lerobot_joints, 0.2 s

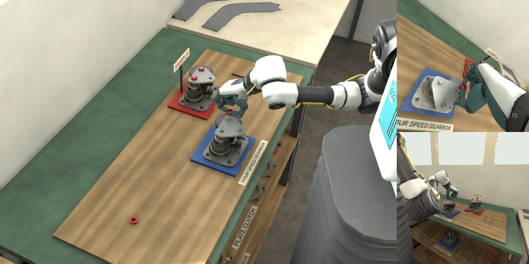R joints -16 30 128 1 -84 51, 349 -370 145, 0 0 -100, 82 -57 0, 7, tips 18 32 106, 19 63 108, 6 45 63, -10 42 56, -22 42 51. Torso joints 400. Camera 420 648 1074, 2 -71 -70, -100 -3 1
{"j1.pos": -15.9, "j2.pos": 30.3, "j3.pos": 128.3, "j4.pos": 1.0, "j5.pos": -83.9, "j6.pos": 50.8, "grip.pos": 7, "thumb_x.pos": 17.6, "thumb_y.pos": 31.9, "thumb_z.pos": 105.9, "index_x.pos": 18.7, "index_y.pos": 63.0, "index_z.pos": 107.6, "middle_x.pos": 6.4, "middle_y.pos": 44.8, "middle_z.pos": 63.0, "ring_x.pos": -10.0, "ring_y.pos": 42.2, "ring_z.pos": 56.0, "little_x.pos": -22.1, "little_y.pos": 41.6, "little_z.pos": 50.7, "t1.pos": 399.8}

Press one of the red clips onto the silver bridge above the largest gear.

{"j1.pos": -15.7, "j2.pos": 29.8, "j3.pos": 128.1, "j4.pos": 0.7, "j5.pos": -83.8, "j6.pos": 50.4, "grip.pos": 0, "thumb_x.pos": 18.4, "thumb_y.pos": 39.6, "thumb_z.pos": 102.4, "index_x.pos": 19.9, "index_y.pos": 54.4, "index_z.pos": 103.6, "middle_x.pos": 6.4, "middle_y.pos": 44.8, "middle_z.pos": 62.9, "ring_x.pos": -10.5, "ring_y.pos": 41.7, "ring_z.pos": 56.7, "little_x.pos": -21.5, "little_y.pos": 41.8, "little_z.pos": 51.3, "t1.pos": 399.8}
